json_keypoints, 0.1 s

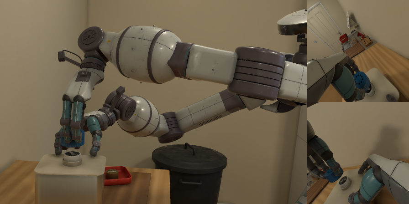R 888 -54 181, 29 81 -51, 94 -33 1, 50, tips 25 10 154, 23 106 155, 9 54 92. L 909 25 257, 2 0 -100, -44 -90 -1, 51, tips 22 -19 153, 30 -92 155, 6 -88 153. Camera 1111 974 528, -40 -90 -19, -92 39 6
{"right": {"points": [852.8, -151.3, 242.3, 854.8, -42.8, 180.3, 920.8, -66.0, 181.3], "thumb": [25.0, 9.9, 153.6], "index": [23.0, 106.4, 155.3], "middle": [8.7, 54.1, 92.4]}, "left": {"points": [905.9, 24.9, 377.0, 893.3, -6.8, 256.7, 924.4, 56.7, 257.4], "thumb": [21.5, -19.1, 152.9], "index": [30.2, -92.0, 154.6], "middle": [5.6, -88.5, 153.4]}}

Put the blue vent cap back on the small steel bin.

{"right": {"points": [854.0, -149.4, 236.9, 862.6, -43.7, 174.2, 915.3, -62.4, 174.8], "thumb": [22.0, 20.9, 152.6], "index": [22.0, 97.4, 154.3], "middle": [8.7, 53.1, 88.4]}, "left": {"points": [910.0, 14.2, 364.0, 899.4, -12.1, 244.1, 920.6, 39.9, 244.0], "thumb": [23.3, -30.3, 151.8], "index": [29.6, -83.0, 153.4], "middle": [5.7, -88.4, 154.1]}}
